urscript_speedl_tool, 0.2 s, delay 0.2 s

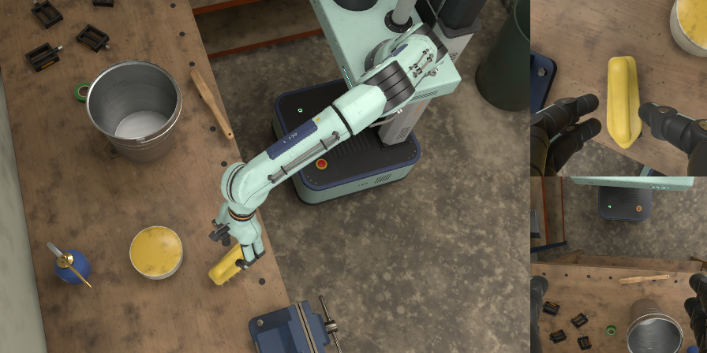R 34 899 1021, 0 100 0, 31 0 -95, 152, tips 0 -92 177, 15 90 178, -15 90 178. L -1 1321 365, -7 97 -23, -69 12 71, 43, tips 0 34 177, 15 -31 178, -15 -31 178. Camera 1443, 5 92 39, 100 -6 0

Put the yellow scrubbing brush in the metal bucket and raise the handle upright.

speedl(in_tool([0.000, 0.000, 0.000, 0.00, 0.00, 0.00]), a=5) # right
rq_move(0) # right
set_thumb([0.000, 0.000, 0.000]) # right
set_index([0.000, 0.000, 0.000]) # right
set_middle([0.000, 0.000, 0.000]) # right
speedl(in_tool([-0.006, 0.001, 0.053, 0.00, 0.00, 0.00]), a=5) # left
rq_move(199) # left
set_thumb([0.000, -0.010, 0.004]) # left
set_index([0.000, 0.016, 0.004]) # left
set_middle([0.000, 0.016, 0.004]) # left
